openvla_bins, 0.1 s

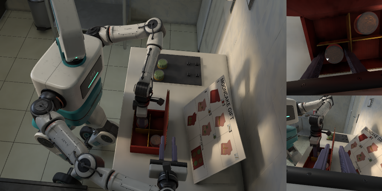R 96 173 1111, 7 -60 79, 100 9 -2, 30. L -3 132 1446, 0 61 79, -7 79 -61, 64. Base. Camera 1256, 4 -61 -79

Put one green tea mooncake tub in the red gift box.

128 128 128 128 128 128 60 128 125 124 128 129 128 142 128 128 128
